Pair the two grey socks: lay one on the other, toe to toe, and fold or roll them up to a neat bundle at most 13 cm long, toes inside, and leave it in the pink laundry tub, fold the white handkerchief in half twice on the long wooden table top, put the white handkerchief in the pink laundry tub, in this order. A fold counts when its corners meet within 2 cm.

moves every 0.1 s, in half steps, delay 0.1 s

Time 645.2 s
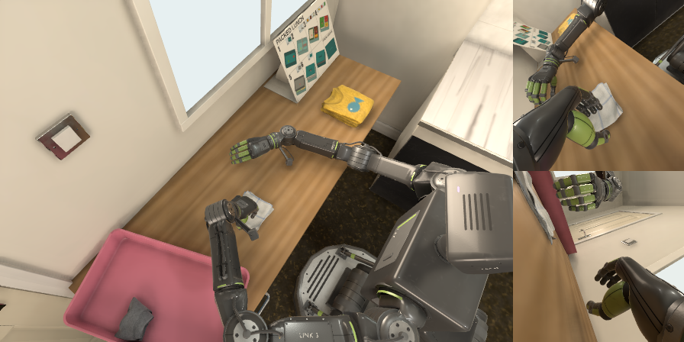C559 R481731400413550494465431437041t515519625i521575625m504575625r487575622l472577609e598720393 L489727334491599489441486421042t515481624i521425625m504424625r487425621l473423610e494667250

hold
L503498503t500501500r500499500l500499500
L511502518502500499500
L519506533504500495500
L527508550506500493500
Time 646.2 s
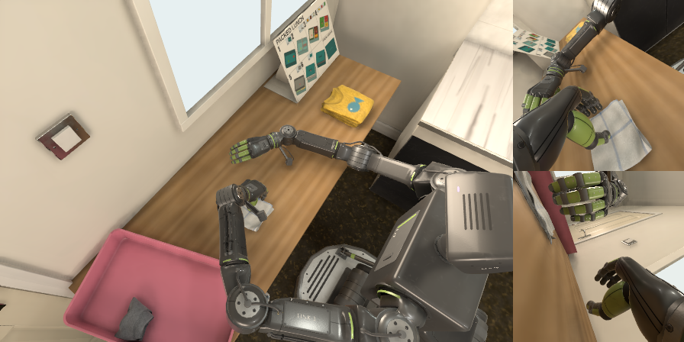C559 R481731400413550494465431437041t515519625i521575625m504575625r487575622l472577609e598719393 L499731353498600497440496420043t515482624i521425625m504424625r487424621l473422610e494671263

L510532515
L503528503
L501522498
L502516499
L502506501
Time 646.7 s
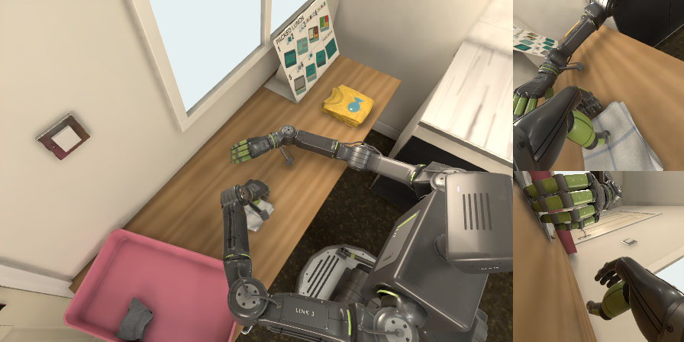C559 R481731400413550494465431437041t515519625i521575625m504575625r487575622l472577609e598719393 L500739356499600498440498420043t515482624i521425625m504424625r487424621l473422610e495676267

hold
Lt500499500
hold
L502500499
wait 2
L501502498503500497500
L499502498505500497500
Lt500498500
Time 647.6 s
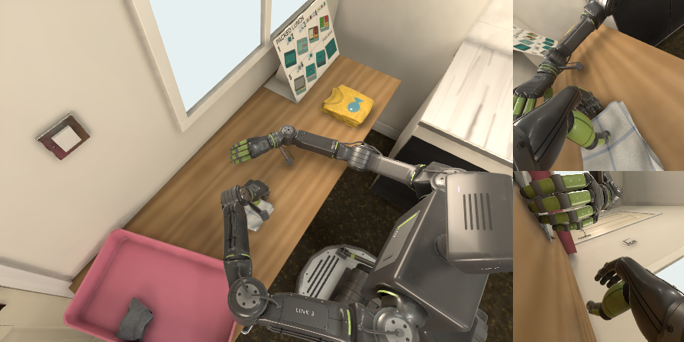C559 R481731400413550494465431437041t515519625i521575625m504575625r487575622l472577609e598719393 L500740357499600499440499420043t515483624i521425625m504424625r487424621l473422610e495677267

L501504498502500499500
hold
hold
Lt500495500i500505500m500505500r500505500l500503500
hold
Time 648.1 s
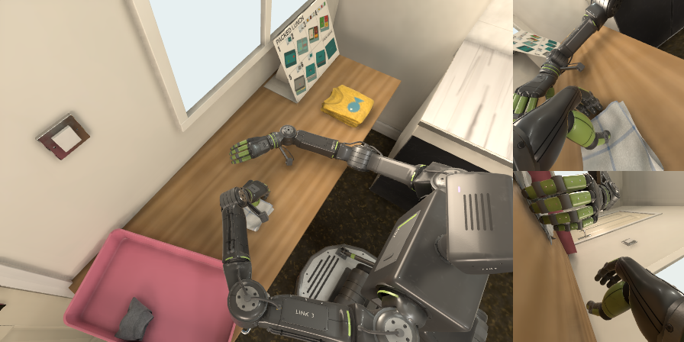C559 R481731400413550494465431437041t515519625i521575625m504575625r487575622l472577609e598719393 L500740357500600501440500420042t515482624i521425625m504424625r487424621l473422610e495678267

Li500505500m500505500r500505500l500503500
Lt500495500i500504500m500505500r500505500l500503500
L502504499i500504500m500505500r500505500l500504500
Lt500495500i500505500m500505500r500505500l500504500
Lt500494500i500505500m500505500r500505500l500504500
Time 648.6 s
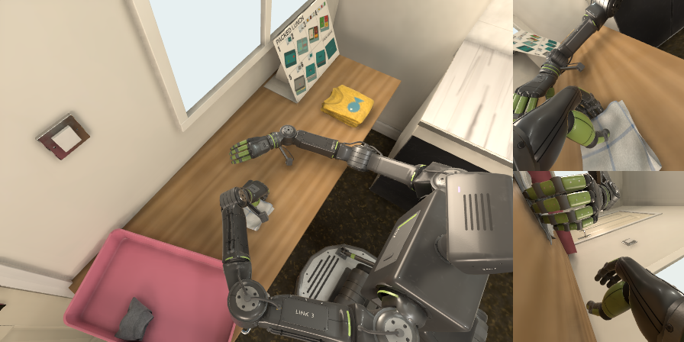C559 R481731400413550494465431437041t515519625i521575625m504575625r487575622l472577609e598719393 L500740357500600500440500420031t515479625i521433625m504433625r487433621l473428610e495678267

Lt500494500i500505500m500505500r500505500l500505500
Lt500493500i500505500m500505500r500505500l500505500
Lt500493500i500505500m500505500r500505500l500506500
Lt500493500i500505500m500505500r500505500l500506500
Lt501493500i500505500m500506500r500505500l500506500
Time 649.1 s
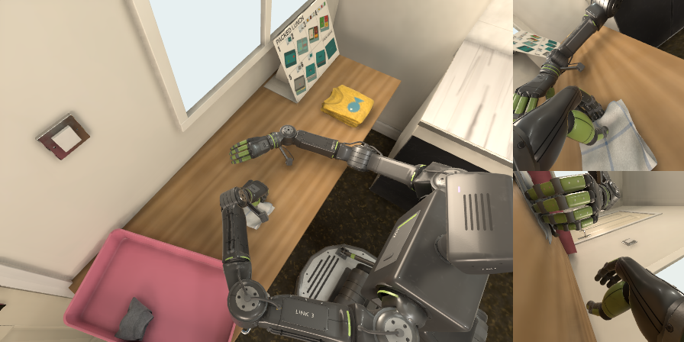C559 R481731400413550494465431437041t515519625i521575625m504575625r487575622l472577609e598719393 L500740357500600501440500420017t514473625i521440625m504441626r487441622l472436610e495678267

Lt501492499i500506500m500506500r500505500l500506500
Lt501491499i500506500m500506500r500505500l500506500
Lt501492499i500506499m500506499r500505500l500506500
Lt501493499i500506499m500506499r500505500l500506500
Lt500493500i500505499m500505500r500505500l500506499
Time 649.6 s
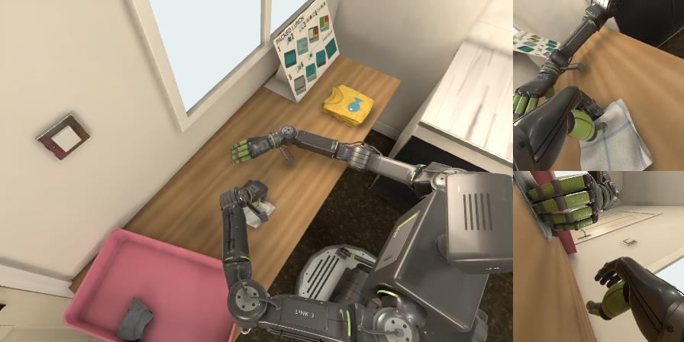C559 R481731400413550494465431437041t515519625i521575625m504575625r487575622l472577609e598719393 L500740357500600501440501420001t515465625i521448625m504449626r487448622l472445610e495678267

Lt500496499i499501500m500501500r500504500l501505499
Lt501485495i499507497m500504498
Lt503473490i498514494m501508496
Lt504467485i498518492m501510495
hold
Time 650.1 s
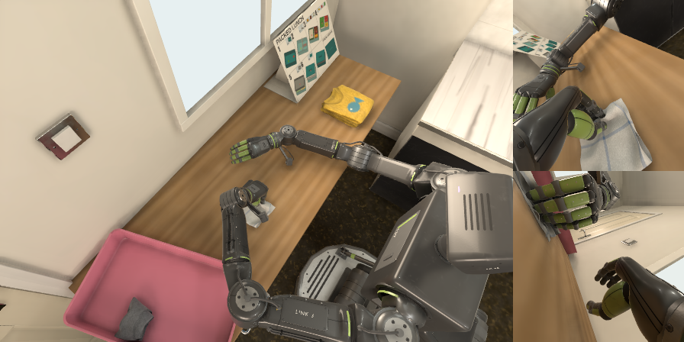C559 R481731400413550494465431437041t515519625i521575625m504575625r487575622l472577609e598719393 L500740357500600501440501420000t515464625i521449626m504451626r487453622l473451609e495678266

Lt504468486
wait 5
Lt503473488i498514494m502505496r500497500l499497501
Lt502491495i500496500m501491499r499489501l497490502
Lt501513499i501480500m500477500r499474501l498478502
Lt501522500i503476500m500475500r499474500l500474500
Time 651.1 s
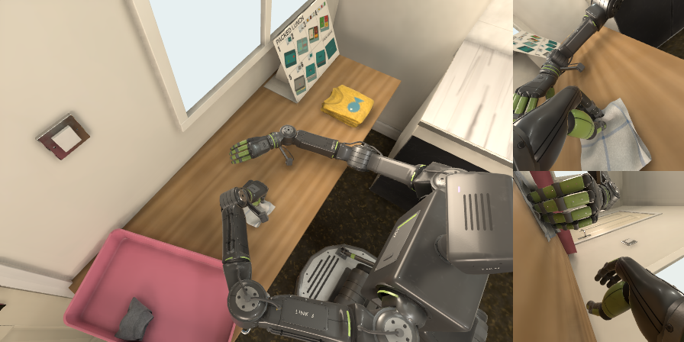C559 R481731400413550494465431437041t515519625i521575625m504575625r487575622l472577609e598719393 L500740357500600501440501420000t514463624i518448626m504449625r487449622l472447610e495678266

Lt500524501i501479499m500482500r501482499l502482499
Lt500518501i501481499m501487500r501491499
Lt500513500i500492499m500495500l501496499
Lt500510500i500498500
Li500503501m500501500
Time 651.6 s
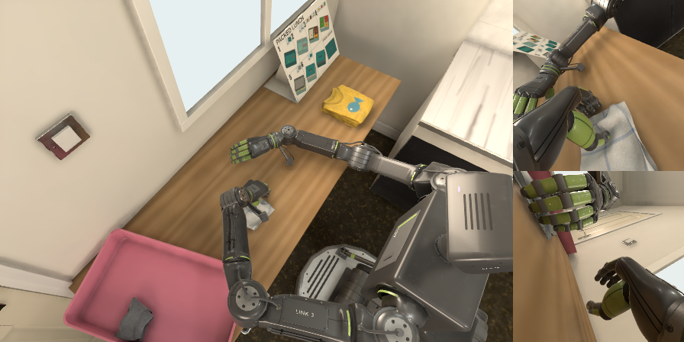C559 R481731400413550494465431437041t515519625i521575625m504575625r487575622l472577609e598719393 L501740357500600501440501420049t515484624i521419625m504421625r487422622l472422610e495678267

Ll500499500
hold
Lt501502501
hold
Lt501501501
Lt501500501
Lt501500501
Lt502499501
hold
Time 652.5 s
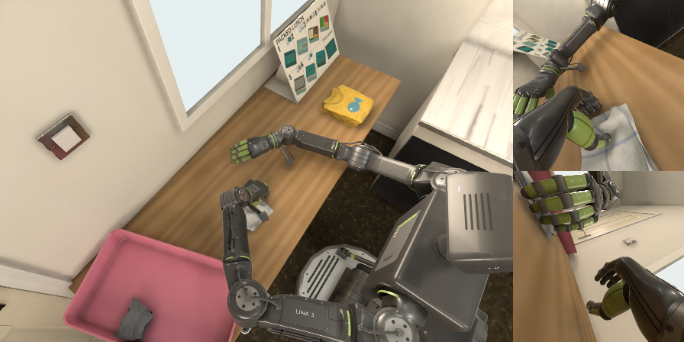C559 R481731400413550494465431437041t515519625i521575625m504575625r487575622l472577609e598719393 L500740357500600501440500420050t515487625i521422626m504422625r487421622l472420609e495678267

Lt501499500
L501496496t501498500
L501482496t501498499
L497466495e501480496
L492456491500500500500
L487460488t499500500
L485472487
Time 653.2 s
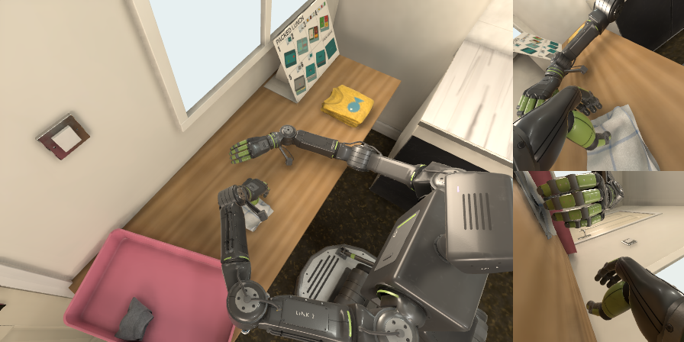C559 R481731400413550494465431437041t515519625i521575625m504575625r487575622l472577609e598719393 L499734356500600500440500420047t516484624i521422626m504422625r487421622l472420609e494674265

L488482490
hold
L501496498
hold
hold
L499500498500488500500t500497500i500502500m500501500r500503500l500503500
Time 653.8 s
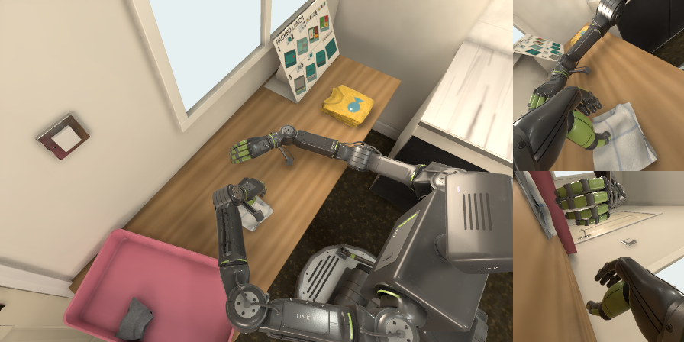C559 R481731400413550494465431437041t515519625i521575625m504575625r487575622l472577609e598719393 L497730354500600500440500420047t515484624i521422626m504422625r487421622l472420609e494673264

L495500494500474500500t501487498i499507499m500503499
L496500493500462500500t500495500i500503500m500501500
L494500492500454500500t501486498i500508499m500505500e499472468
L494500492500452500500t499505501i500498500m500501501
L494500492500452500500
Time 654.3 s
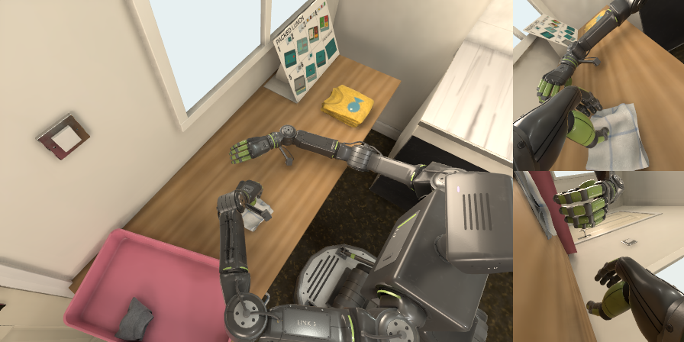C559 R481731400413550494465431437041t515519625i521575625m504575625r487575622l472577609e598719393 L495730353500600501463501407034t516475624i521427625m504425625r487424622l472423609e494669258

L494502492498450499500
L494502492498450501500t500504500e510448495
L494502492499450502500e513444506
L494502492500448500500e510462507
L495500490500448500500e505484504
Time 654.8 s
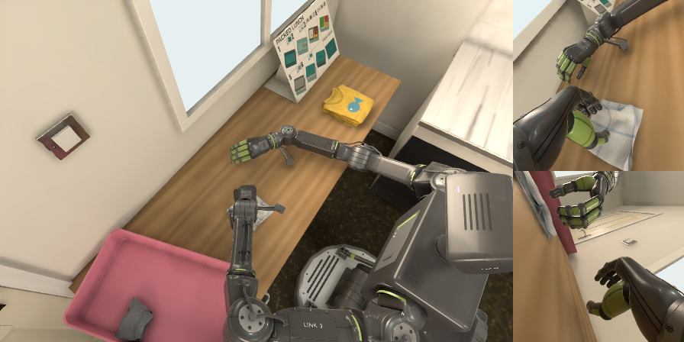C559 R481731400413550494465431437041t515519625i521575625m504575625r487575622l472577609e598719393 L493731350500600501509501400041t515481624i521425625m504425626r487424622l472423609e496657255

L495502490500450500500e503494505
L494500492500450500500
L493502494500452500500
L495514496500464500500
L497526495500476500500
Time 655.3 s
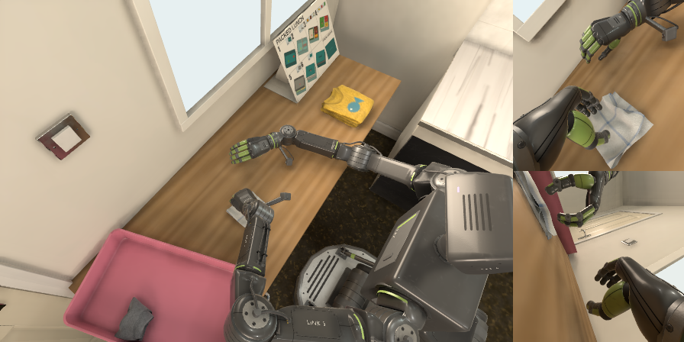C559 R481731400413550494465431437041t515519625i521575625m504575625r487575622l472577609e598719393 L491732348500600501552501415041t515482624i521425625m504425626r487424622l472423609e497654256

L499530496500488500500
L502526499500496500500
L502518501
L502512501
hold
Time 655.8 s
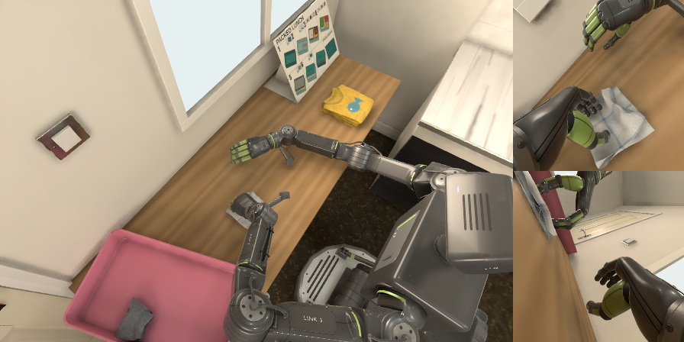C559 R481731400413550494465431437041t515519625i521575625m504575625r487575622l472577609e598720393 L491739348500600501562501421041t515482624i521425625m504425625r487424622l472423609e496659259

hold
L506504493500506500500m500499500
L512504489500514500500t501499500m500498500
L520504483500522500500
L526504476500528500500
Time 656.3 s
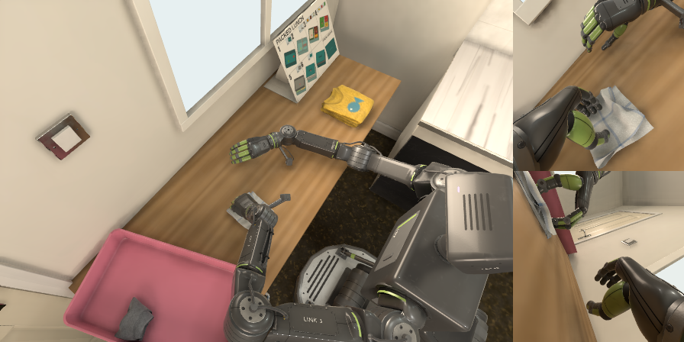C559 R481731400413550494465431437041t515519625i521575625m504575625r487575622l472577609e598719393 L491739347499600501558502418041t515480624i521425625m504425625r487424622l472423609e495659257

L529504473498532499500t500502501
L526504474498532499500i501501501e497510468
L521504479500524500500t500503501m500501501
L517504484501518498500
Lt500504501i500501500
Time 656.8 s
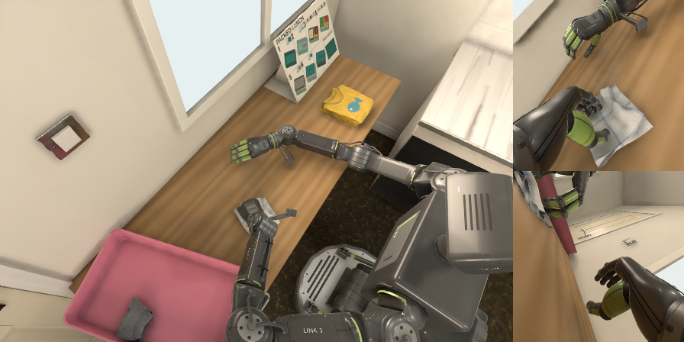C559 R481731400413550494465431437041t515519625i521575625m504575625r487575622l472577609e598719393 L497739342499600501535502406040t515479624i521425626m504424625r487424622l472423609e495660250

Lm500501500
Lt501504500
hold
L506506493500502500500t501504500
L512504487500512500500i499500499
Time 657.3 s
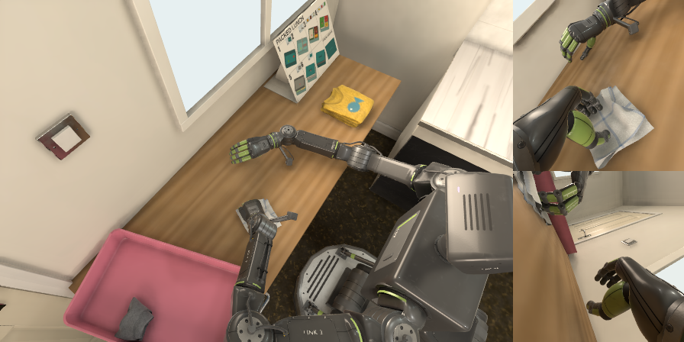C559 R481731400413550494465431437041t515519625i521575625m504575625r487575622l472577609e598719393 L498739341500600502531502405041t515482625i521425626m504425626r487424622l472423609e495659249

L523504480498522499500m500501499e499506481
L529504473498530499500e499512475
L534504468500536500500e500508471
L537502467500540500500m500499500e501514469
L534502468500540500500i501499500e501516469
